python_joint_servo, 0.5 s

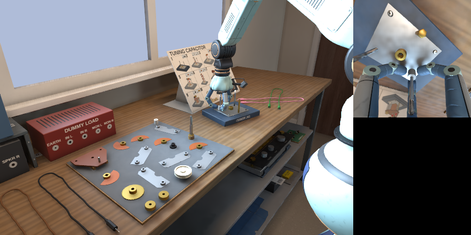R joints 20 44 93 4 37 -107, 494 -188 837, 0 0 -100, 11 99 0, 24, tips 0 -20 132, 17 10 132, -18 10 132. Torso joints 286. Base. Camera -57 641 1234, 64 -65 -40, -72 -69 -3
arm.servo_j([0.346, 0.761, 1.622, 0.067, 0.642, -1.861])
arm.gripper.move(0.024)
arm.move_thumb(0.000, -0.020, 0.132)
arm.move_index(0.017, 0.010, 0.132)
arm.move_middle(-0.018, 0.010, 0.132)
torso.move(0.286)
base.move(0.000, 0.000, 0.000)

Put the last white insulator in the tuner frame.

arm.servo_j([0.343, 0.628, 1.613, 0.059, 0.786, -1.840])
arm.gripper.move(0.026)
arm.move_thumb(0.000, -0.022, 0.132)
arm.move_index(0.019, 0.011, 0.132)
arm.move_middle(-0.019, 0.011, 0.132)
